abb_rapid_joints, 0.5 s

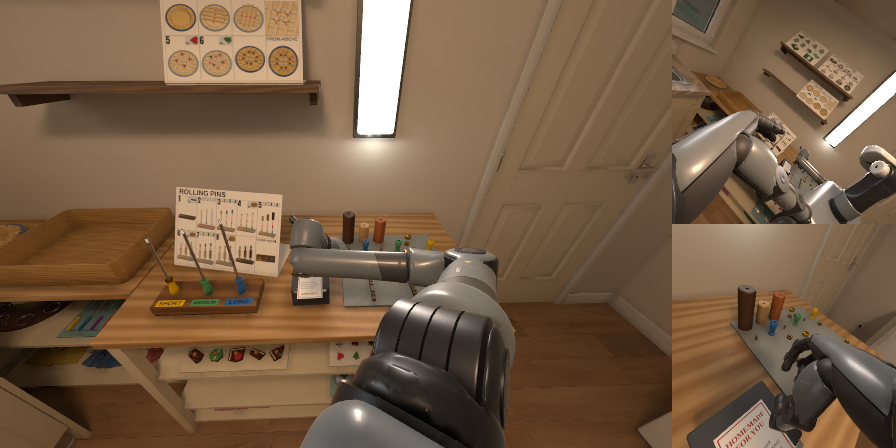R joints -21 67 4 118 30 -102 145, 385 -577 131, 29 -12 -95, -53 -84 -6, 20, tips 17 21 108, 26 71 109, 6 44 75, -13 40 66. L joints 16 59 68 114 -39 102 -105, 169 294 632, -27 -93 -24, -96 28 -1, 96, tips 17 13 122, 29 -106 123, 6 -107 125, -18 -107 121. Torso joints 669. Base. Head -62 34. Camera 92 -78 662, 39 -73 -56, -88 -47 0
T_ROB_R: MoveAbsJ [-21.4,67.2,4.1,118.3,30.1,-101.7,144.9], vmax, fine, tool0;
T_ROB_R: g_MoveTo 19.5;
T_ROB_R: Set_thumb [17.1,21.5,107.9];
T_ROB_R: Set_index [26.2,71.0,109.4];
T_ROB_R: Set_middle [5.6,43.9,74.6];
T_ROB_R: Set_ring [-13.1,40.1,66.4];
T_ROB_L: MoveAbsJ [16.2,59.4,67.9,114.2,-38.5,102.1,-104.8], vmax, fine, tool0;
T_ROB_L: g_MoveTo 96.0;
T_ROB_L: Set_thumb [16.9,12.7,121.9];
T_ROB_L: Set_index [29.1,-106.0,123.5];
T_ROB_L: Set_middle [5.6,-106.9,124.6];
T_ROB_L: Set_ring [-18.0,-107.0,121.0];
Set_torso [668.6];
Set_base [0.0,0.0,0.0];
Set_head [-62.0,34.0];

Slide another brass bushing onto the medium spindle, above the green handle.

T_ROB_R: MoveAbsJ [-28.1,63.9,13.3,106.7,30.9,-99.5,147.1], vmax, fine, tool0;
T_ROB_R: g_MoveTo 19.7;
T_ROB_R: Set_thumb [17.2,21.5,107.9];
T_ROB_R: Set_index [26.3,71.0,109.4];
T_ROB_R: Set_middle [5.6,43.6,74.1];
T_ROB_R: Set_ring [-13.3,40.5,66.1];
T_ROB_L: MoveAbsJ [16.2,59.3,67.9,114.2,-38.5,102.2,-104.8], vmax, fine, tool0;
T_ROB_L: Set_thumb [16.8,12.6,122.0];
Set_base [0.0,-0.1,0.0];
Set_head [-61.9,34.0];
